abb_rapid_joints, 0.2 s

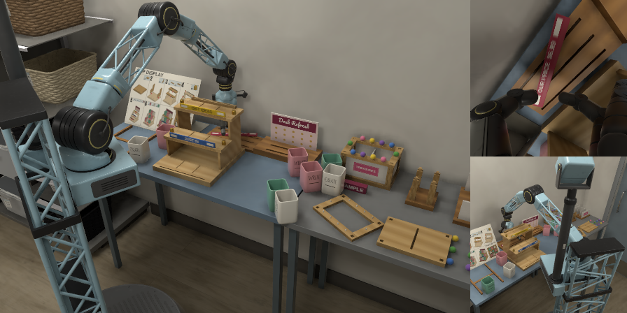R joints -32 57 -8 78 8 46 136, 771 358 83, -1 -2 -100, -42 -91 2, 34, tips 0 -30 158, 30 122 159, 0 27 160, -30 125 157. Torso joints 599. Base. Camera -137 -1249 1020, 43 74 -52, 85 -52 -3
MoveAbsJ [-31.7,57.5,-8.0,77.6,8.5,46.4,136.1], vmax, fine, tool0;
g_MoveTo 34.5;
Set_thumb [0.0,-30.3,158.2];
Set_index [30.3,122.4,159.1];
Set_middle [0.0,27.5,160.1];
Set_ring [-30.3,124.7,156.8];
Set_torso [599.3];
Set_base [0.0,0.0,0.0];

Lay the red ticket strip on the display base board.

MoveAbsJ [-32.6,60.6,-10.9,73.3,10.0,50.2,143.3], vmax, fine, tool0;
g_MoveTo 34.6;
Set_thumb [0.0,-29.8,158.3];
Set_index [30.3,125.6,155.9];
Set_middle [0.0,27.8,160.3];
Set_ring [-30.3,125.2,157.2];
